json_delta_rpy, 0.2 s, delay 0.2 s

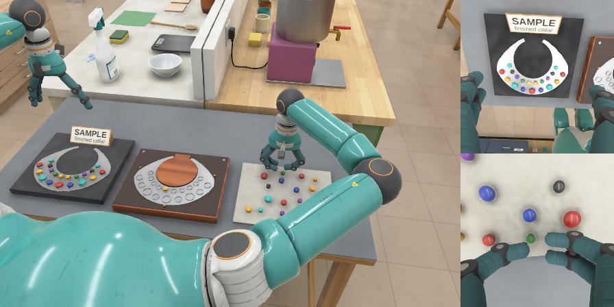R 543 -305 31, -1 1 -100, 5 100 1, 17, tips 0 -17 129, 12 16 131, -12 16 130. L 500 304 231, 0 0 -100, 0 -100 0, 126, tips 0 75 145, 12 -74 147, -12 -74 147. Base. Camera -206 -265 757, 73 11 -67, 15 -99 0

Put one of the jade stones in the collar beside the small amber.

{"right": {"position": {"x": 0.4, "y": -0.6, "z": 0.1}}}
